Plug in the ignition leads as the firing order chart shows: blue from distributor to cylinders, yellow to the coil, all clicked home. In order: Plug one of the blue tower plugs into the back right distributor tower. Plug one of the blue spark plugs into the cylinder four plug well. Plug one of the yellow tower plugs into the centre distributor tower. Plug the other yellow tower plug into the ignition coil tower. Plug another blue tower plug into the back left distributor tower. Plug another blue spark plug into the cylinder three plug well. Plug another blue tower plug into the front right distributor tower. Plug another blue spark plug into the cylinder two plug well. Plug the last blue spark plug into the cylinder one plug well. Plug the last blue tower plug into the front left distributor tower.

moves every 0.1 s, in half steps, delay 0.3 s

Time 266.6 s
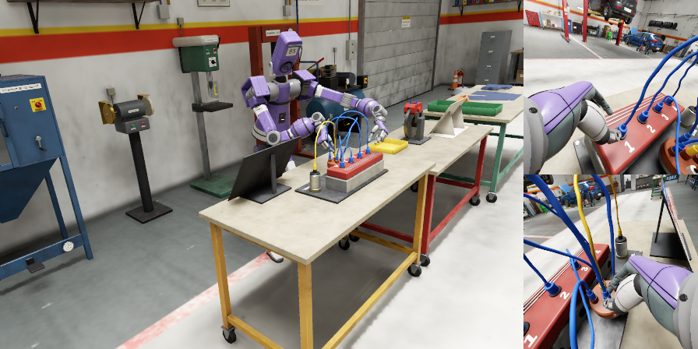C521 R588665759558576471442514420001t514535624i519558625m506544567r490538558e507656808 L644655758439571467452500588020t515478625i515428625m506457574r490460566e631615862

R500508500
R500508500
R500508500
Re497498494
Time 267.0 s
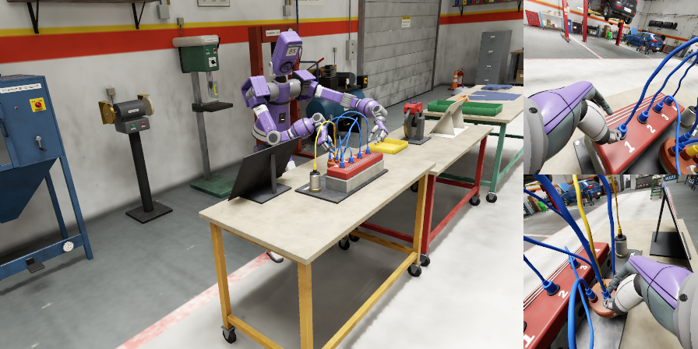C521 R588667758558576471442514420001t514535624i519558625m506544567r490538558e507656808 L644655758439571467452500588020t515478625i515428625m506457574r490460566e631615862

hold
R500506500
hold
R500506500501500503500
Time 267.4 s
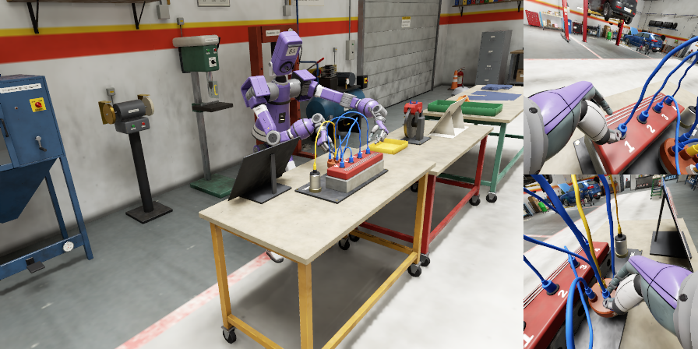C521 R588667759559575470442514420001t515535624i519558625m506544567r490538558e507656807 L644655758439571467452500588020t515478625i515428625m506457574r490460566e631615862

R500506500501498503500
R500508500501498503500
R500512500501498503500
R502516501
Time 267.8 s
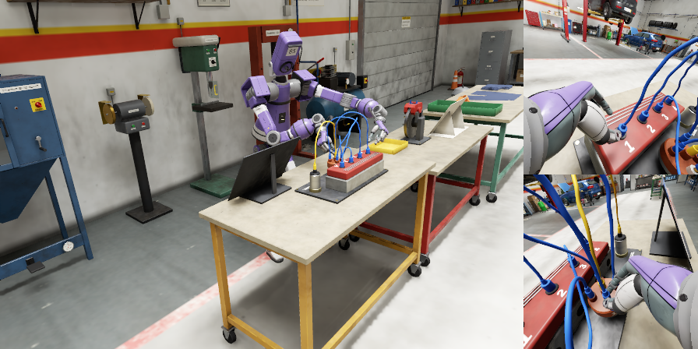C521 R588668759558576471442514420001t515535624i519558625m506544567r490538558e506656807 L644655758438571467452500588020t515478625i515428625m506457574r490460566e631615862

R502518501
R499520502
R499524502
R502526501
